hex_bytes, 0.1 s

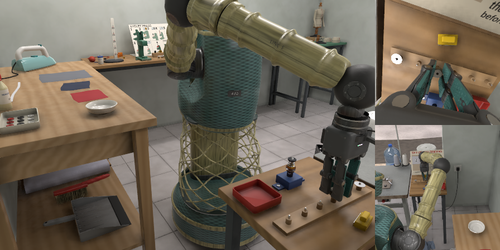R 331 372 533, 0 100 0, -88 0 -48, 18. Base. Camera 420, 0 38 93, 100 1 0

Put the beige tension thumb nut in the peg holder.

80380380A800800800E9B800800800
